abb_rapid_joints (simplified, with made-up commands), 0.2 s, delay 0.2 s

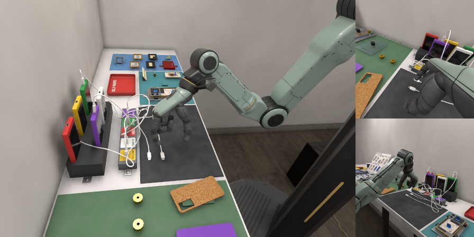R joints -44 16 114 19 -98 11, 384 441 75, -33 15 -93, 65 75 -10, 47, tips 20 11 148, 20 101 149, 8 52 89, -13 49 80. Torso joints 623. Base. Camera 108 832 532, 44 -66 -61, -79 -61 9
MoveAbsJ [-44.1,15.9,114.3,18.9,-98.2,11.0], v10, fine, tool0;
g_MoveTo 46.9;
Set_thumb [20.1,10.7,148.1];
Set_index [19.6,101.1,148.8];
Set_middle [8.3,52.2,89.4];
Set_ring [-13.5,48.6,79.6];
Set_torso [622.8];
Set_base [0.0,0.0,0.0];

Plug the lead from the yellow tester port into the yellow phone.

MoveAbsJ [-44.0,15.1,113.1,18.5,-96.2,10.0], v30, fine, tool0;
g_MoveTo 46.2;
Set_index [19.2,101.5,148.7];
Set_middle [8.3,52.2,89.5];
Set_ring [-13.4,48.6,79.7];
Set_base [-0.2,0.0,0.0];
